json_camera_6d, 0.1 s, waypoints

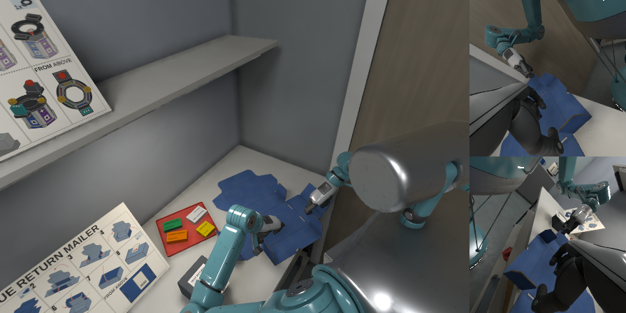R 307 206 962, -1 71 70, -88 33 -34, 27, tips 16 17 107, 16 76 108, 6 44 74. L 116 284 882, 0 71 70, -85 37 -38, 27, tips 16 -18 107, 16 -76 107, 6 -43 74. Base. Camera 881, -6 -79 -61
{"right": {"position": [0.307, 0.206, 0.962], "rotation": [0.471, 0.622, -0.625, -0.882, 0.327, -0.339], "gripper": 0.027, "thumb": [0.016, 0.017, 0.107], "index": [0.016, 0.076, 0.108], "middle": [0.006, 0.044, 0.074]}, "left": {"position": [0.116, 0.284, 0.882], "rotation": [0.529, 0.597, -0.603, -0.849, 0.372, -0.377], "gripper": 0.027, "thumb": [0.016, -0.018, 0.107], "index": [0.016, -0.076, 0.107], "middle": [0.006, -0.043, 0.074]}, "base": [0.000, 0.000, 0.000]}

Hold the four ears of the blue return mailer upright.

{"right": {"position": [0.307, 0.206, 0.962], "rotation": [0.460, 0.621, -0.635, -0.888, 0.316, -0.334], "gripper": 0.027, "thumb": [0.017, 0.018, 0.106], "index": [0.016, 0.076, 0.108], "middle": [0.006, 0.044, 0.074]}, "left": {"position": [0.116, 0.285, 0.883], "rotation": [0.536, 0.590, -0.603, -0.844, 0.378, -0.380], "gripper": 0.026, "thumb": [0.016, -0.017, 0.106], "index": [0.016, -0.075, 0.107], "middle": [0.006, -0.043, 0.074]}, "base": [0.000, -0.001, 0.000]}
